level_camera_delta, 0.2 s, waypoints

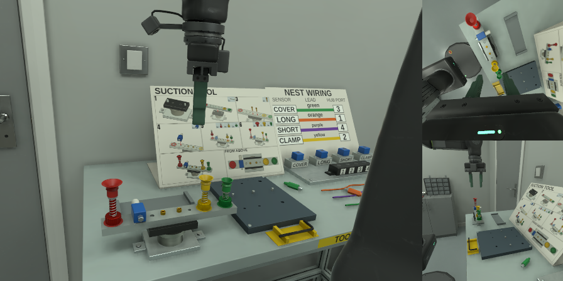R -15 103 496, 0 100 0, -6 0 100, 45. Base. Camera 364, 2 29 96, 100 -7 0

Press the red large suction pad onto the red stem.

done
